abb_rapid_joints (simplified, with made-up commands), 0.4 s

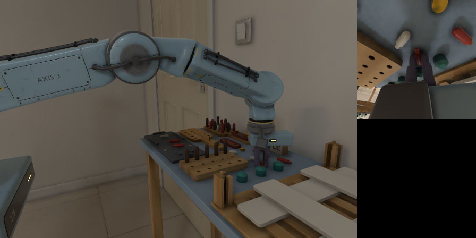R joints 13 72 11 42 -33 79 -88, 761 -113 13, 0 0 -100, 88 -48 0, 10. Torso joints 500. Base. Camera 341 -554 278, 38 90 -23, 92 -40 -4
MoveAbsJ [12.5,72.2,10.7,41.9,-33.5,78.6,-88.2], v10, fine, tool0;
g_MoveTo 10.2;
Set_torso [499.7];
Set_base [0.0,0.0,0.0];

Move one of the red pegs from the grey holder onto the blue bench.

MoveAbsJ [12.5,72.2,10.7,41.8,-33.5,78.6,-88.3], v10, fine, tool0;
g_MoveTo 25.2;
Set_base [0.0,-0.1,0.0];
